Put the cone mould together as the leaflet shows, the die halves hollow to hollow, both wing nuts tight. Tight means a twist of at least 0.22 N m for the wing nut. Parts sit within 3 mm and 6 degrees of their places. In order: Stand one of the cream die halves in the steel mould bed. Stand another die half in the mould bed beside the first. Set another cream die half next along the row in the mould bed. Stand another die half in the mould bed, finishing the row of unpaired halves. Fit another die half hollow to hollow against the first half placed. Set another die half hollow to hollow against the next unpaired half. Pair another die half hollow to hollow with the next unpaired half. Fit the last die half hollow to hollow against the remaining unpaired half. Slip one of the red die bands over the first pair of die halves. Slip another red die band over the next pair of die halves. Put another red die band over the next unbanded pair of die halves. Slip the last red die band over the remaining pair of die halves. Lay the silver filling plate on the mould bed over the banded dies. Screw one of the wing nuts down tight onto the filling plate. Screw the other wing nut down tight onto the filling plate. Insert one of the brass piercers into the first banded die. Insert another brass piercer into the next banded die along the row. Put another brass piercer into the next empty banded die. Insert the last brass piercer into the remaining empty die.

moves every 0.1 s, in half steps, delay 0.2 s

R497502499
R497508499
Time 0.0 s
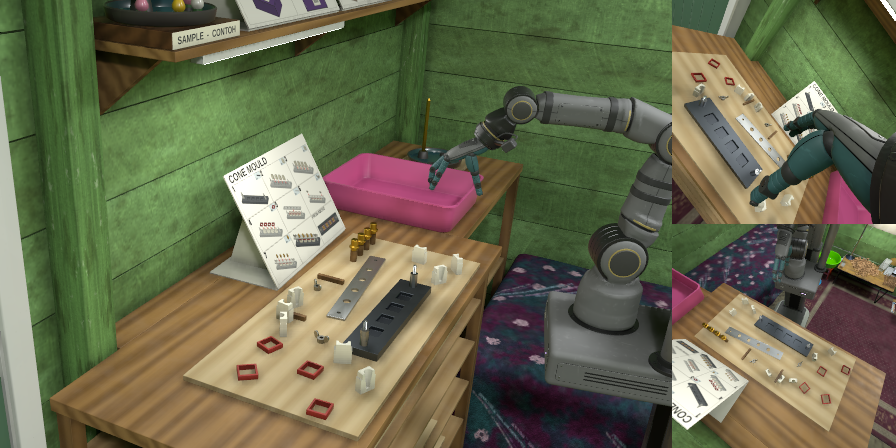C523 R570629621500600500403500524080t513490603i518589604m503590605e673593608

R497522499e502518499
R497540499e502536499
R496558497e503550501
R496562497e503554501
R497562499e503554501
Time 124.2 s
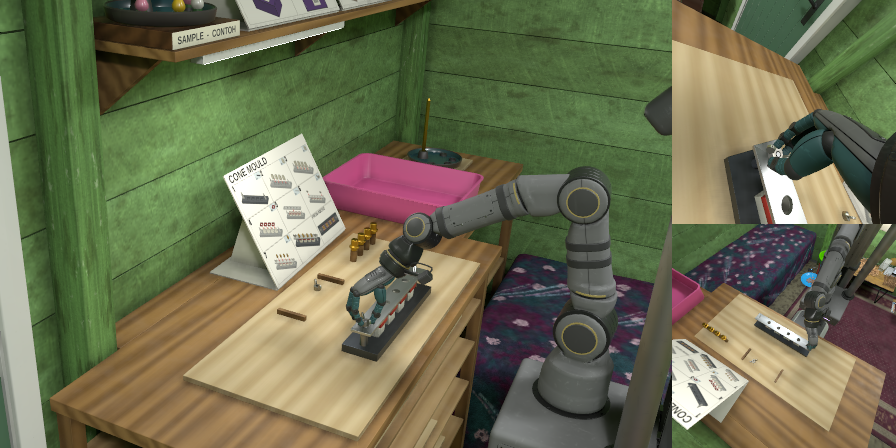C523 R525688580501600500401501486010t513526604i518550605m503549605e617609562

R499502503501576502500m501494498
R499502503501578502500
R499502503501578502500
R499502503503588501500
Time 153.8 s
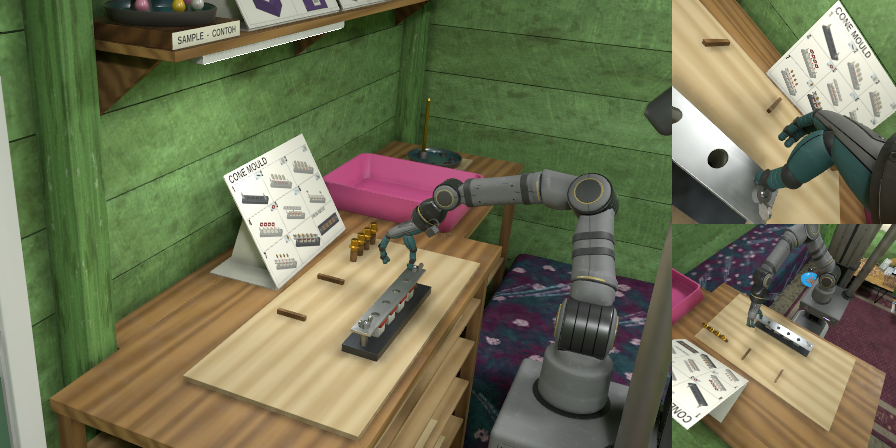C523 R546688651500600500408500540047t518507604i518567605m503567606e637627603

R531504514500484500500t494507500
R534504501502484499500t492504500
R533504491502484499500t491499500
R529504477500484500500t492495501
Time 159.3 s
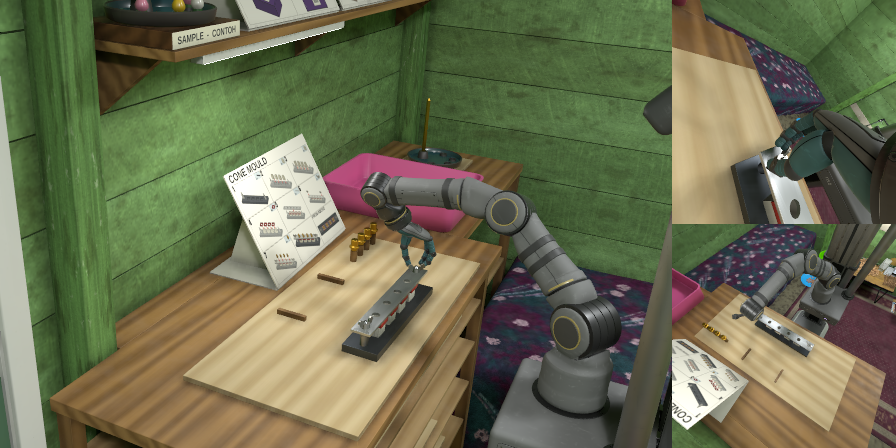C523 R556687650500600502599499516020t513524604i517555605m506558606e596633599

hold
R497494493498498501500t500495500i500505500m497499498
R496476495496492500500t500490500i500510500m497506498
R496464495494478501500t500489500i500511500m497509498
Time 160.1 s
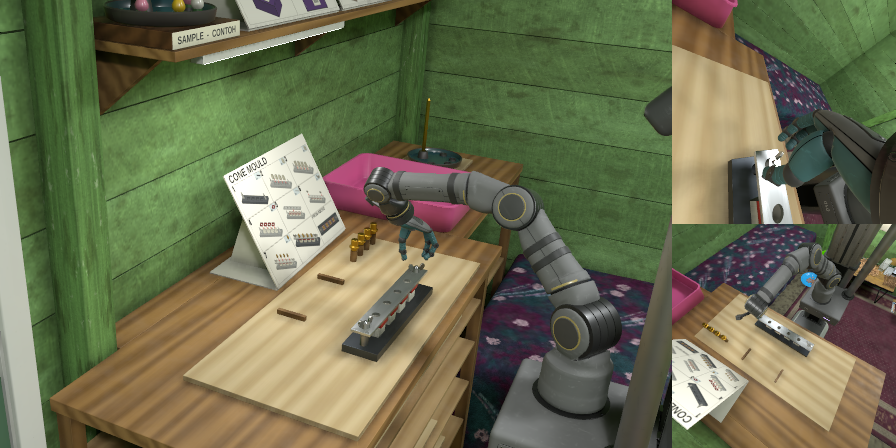C523 R556682649500600500593500537040t512513604i518566605m501565604e598630597

R499502489500414500500e560448458
R498502487500414500500e557450452
R498502487501416502500
R499510489498426501500
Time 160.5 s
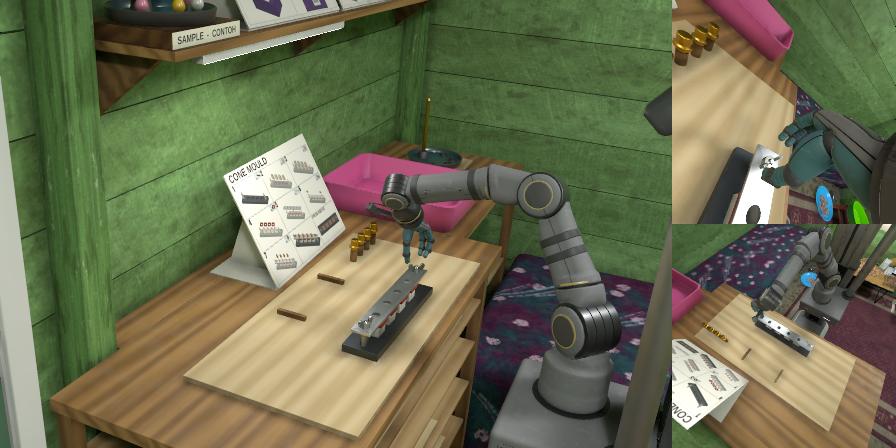C523 R556682647500600499558500581043t512512604i518567605m504568605e610618589

R500526491498448501500
R500536496500472500500
R499530498501488502500
hold
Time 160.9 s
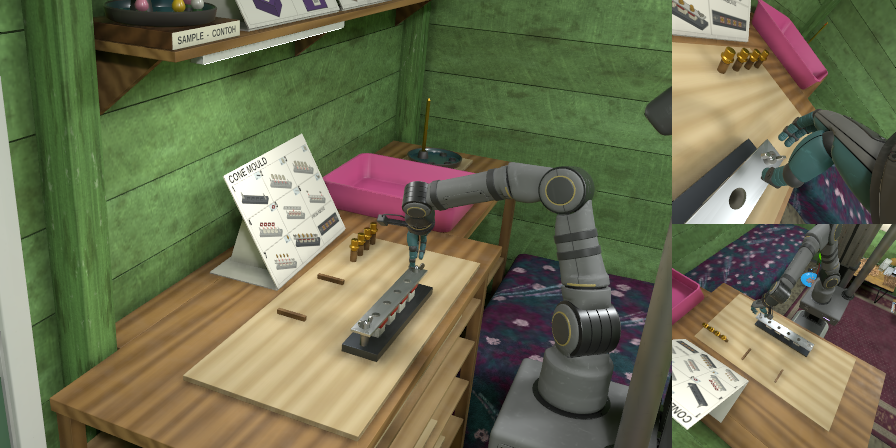C523 R556685645500600499527501596043t512512604i518567605m504567605e616614583

hold
hold
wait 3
R502502504t500505500i500495500m500495500
R503502507i500497500m500498500
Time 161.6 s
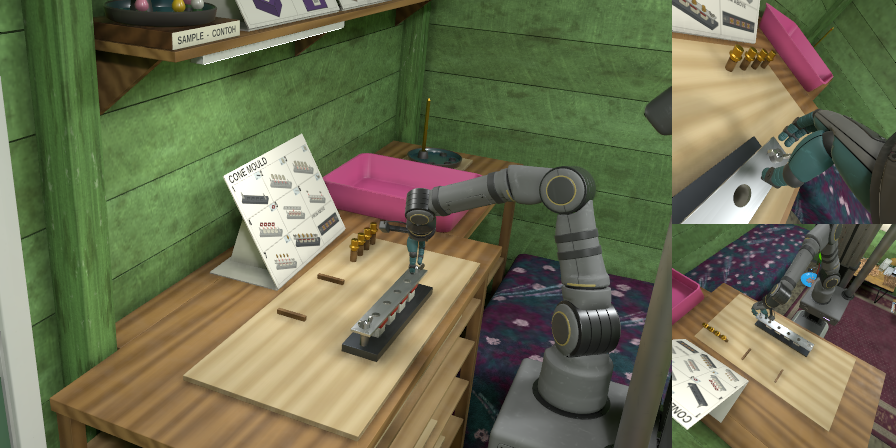C523 R556687646500600499525501597043t512512604i518567605m504567605e616614583

R503504507501500497500t501518497i500489498m500494498
Rt500503500i500497500m500496500
Rt500502500i500496500m500495500
Rt500499501i500498501
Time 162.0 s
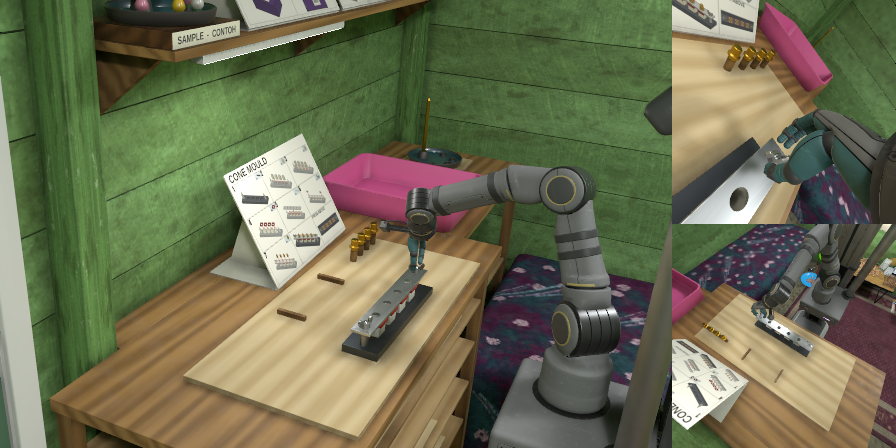C523 R556687646500600500525500597027t513522603i518560605m504563604e616614583

Ri500496500m500496500
Rt500503500i500496500m500495500
Rt501510498i500493498m500496499
Rt502523492i500485495m500492497
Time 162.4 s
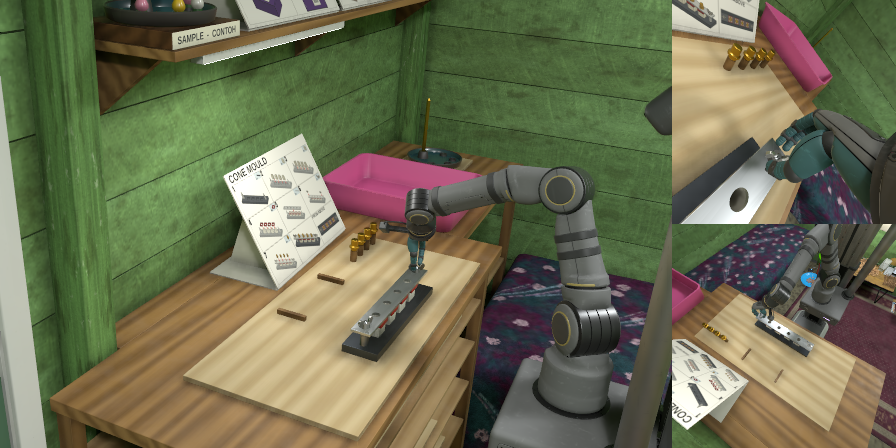C523 R556687646501600500525500597023t513522604i517557605m504558605e616614583

Rt500499500i500499500m499500500
R500502500500504500500t501506499i500497500m500497500
R502500504500522500500t500491503i500509503m500503502
R499502503500544500500t500492502i500506501
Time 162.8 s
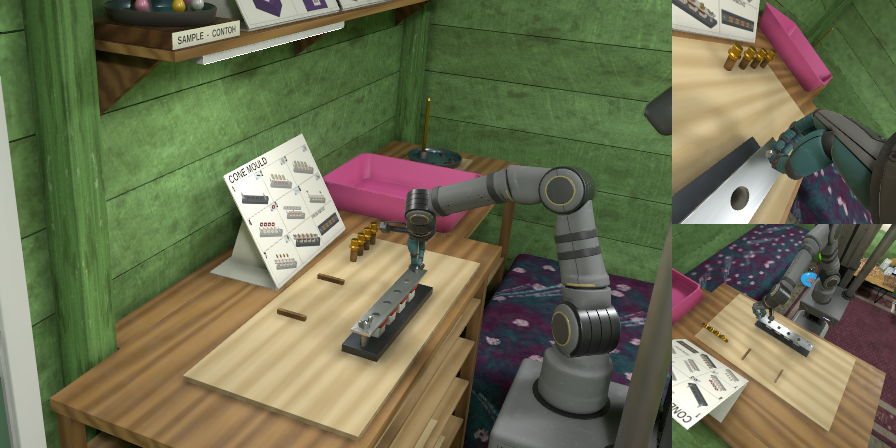C523 R556687646501600500525500597009t512529603i518549603m503553604e616614583

R499502503500554500500t500491502i500505501
R499504503500554500500t500497500
R503502501500552500500t500501500
R501504502500550500500
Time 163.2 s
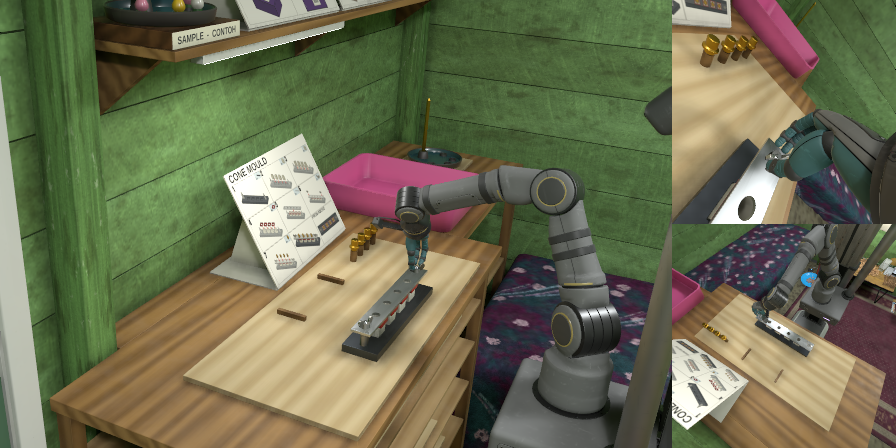C523 R556687647500600500551500586021t513521605i518555605m504555605e611617587

R502504499500548500500e474528528
R502504499500548500500
R502504499499546498500t502503499m499498499
R502504499499548498500t504504499m499497499
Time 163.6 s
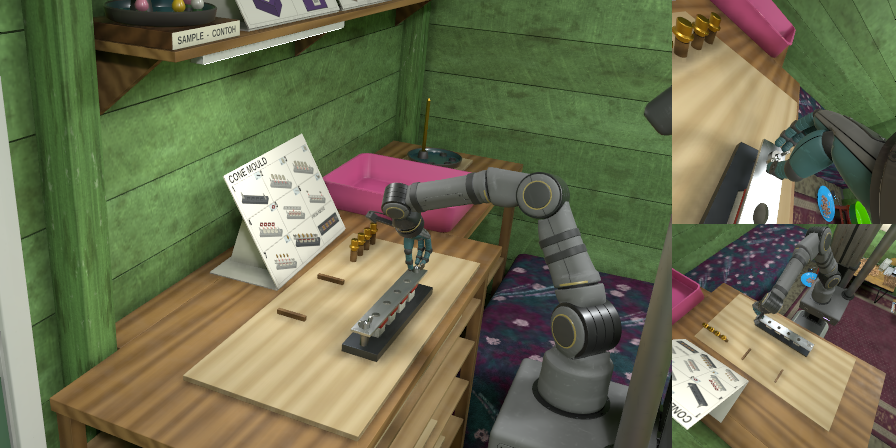C523 R556687647500600500574500568022t510521605i518555605m505557606e606622592

R504504498499548498500t506505499
R505504497500548500500t508505500m498495499
R505504497500548500500t507506500i500498500m498497499
R505504496500548500500t507510499i500496499m498496499
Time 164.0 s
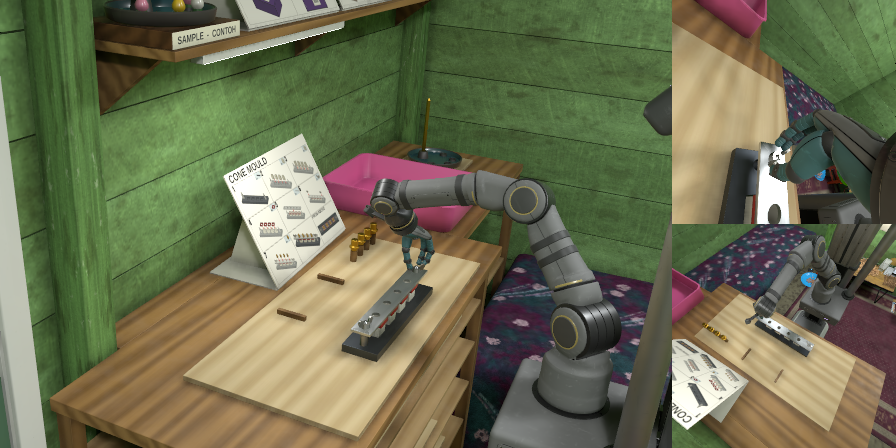C523 R556687648500600500589500545023t506521604i518555605m506558606e601627595

R505504496499548498500t508514497i500493498m498495498
R502504495499546498500t509512498i500496499
R502504495497534499500t509509499i500499500m497495499
R502502495498520501500t510507500i500502501m497495499
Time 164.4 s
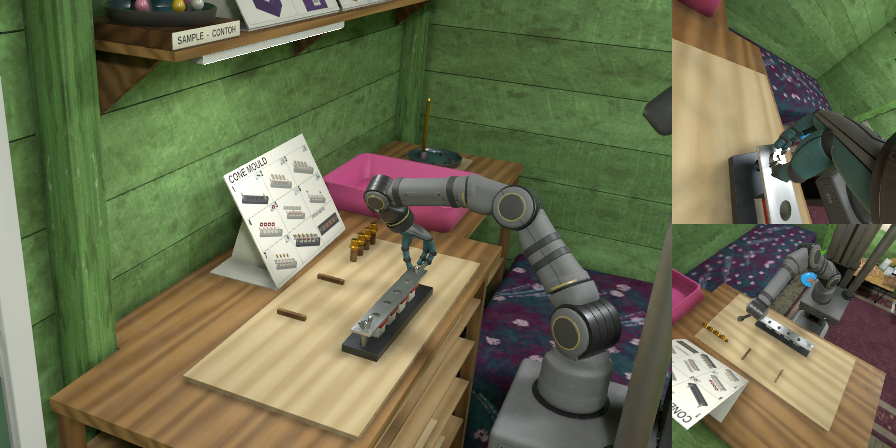C523 R557687648500600500597500523019t503522604i518550604m507559606e598630597

R504504494t511506500
R504504494t511505500i500502500
Rt512504500i500502500
Rm496496499
